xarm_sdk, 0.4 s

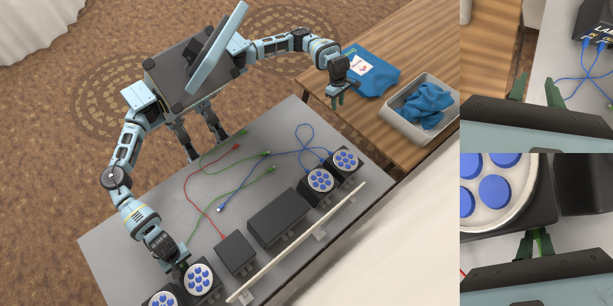R 679 -484 55, 34 0 -94, 0 -100 0, 15. L 546 486 163, 34 0 -94, 0 -100 0, 36. Base. Camera 917 -373 1233, -40 26 -88, 61 79 -4
right.set_servo_cartesian([679.2, -483.9, 55.2, -180.0, -19.8, -0.2])
right.set_gripper_position(115)
left.set_servo_cartesian([546.5, 486.1, 162.8, 179.9, -20.1, -0.1])
left.set_gripper_position(277)
base.move(0.0, 0.0, 0.0)

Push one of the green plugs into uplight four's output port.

right.set_servo_cartesian([686.9, -484.6, 54.3, -180.2, -20.3, -0.3])
right.set_gripper_position(0)
left.set_servo_cartesian([547.7, 485.8, 162.2, 179.9, -20.0, -0.1])
base.move(-0.1, 0.0, 0.0)
